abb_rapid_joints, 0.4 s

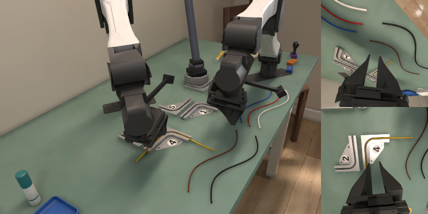R joints -3 21 96 73 77 39, 349 -252 70, -15 23 -96, 69 72 7, 25. L joints 47 48 49 83 75 -71, 366 -35 60, -19 -18 -96, 87 -48 -9, 25. Camera 889 -368 491, -83 19 -53, 27 96 -8
T_ROB_R: MoveAbsJ [-3.2,20.6,96.4,72.6,77.2,38.6], vmax, fine, tool0;
T_ROB_R: g_MoveTo 25.2;
T_ROB_L: MoveAbsJ [47.1,48.4,48.7,82.9,74.7,-71.2], vmax, fine, tool0;
T_ROB_L: g_MoveTo 24.5;

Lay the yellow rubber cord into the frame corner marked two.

T_ROB_R: MoveAbsJ [-13.6,29.0,90.8,74.7,76.8,36.2], vmax, fine, tool0;
T_ROB_L: MoveAbsJ [48.4,57.2,38.3,79.5,67.8,-92.3], vmax, fine, tool0;
